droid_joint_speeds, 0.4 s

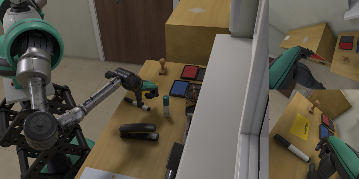R joints -28 58 25 130 59 -57 -7, 399 -326 43, 7 -8 -99, 88 47 2, 24, tips 16 20 106, 16 75 108, 6 43 74, -10 40 66, -21 39 59. L joints 120 21 -79 95 77 -97 71, 499 -14 375, 0 0 -100, -100 0 0, 96, tips 15 12 123, 21 -106 124, 4 -106 125, -13 -107 122, -28 -104 102. Torso joints 234. Camera 37 -1143 775, 29 75 -59, 90 -42 -9

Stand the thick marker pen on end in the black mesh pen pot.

[0.08, 0.02, -0.19, -0.17, 0.18, 0.05, -0.02, 0.75, 0.000, 0.000, 0.000, 0.000, 0.000, 0.000, 0.000, 0.000, 0.000, 0.000, 0.000, 0.000, 0.000, 0.000, 0.000, 0.00, 0.00, 0.00, 0.00, 0.00, 0.00, 0.00, 0.00, 0.000, 0.000, 0.000, 0.000, 0.000, 0.000, 0.000, 0.000, 0.000, 0.000, 0.000, 0.000, 0.000, 0.000, 0.000, 0.000]
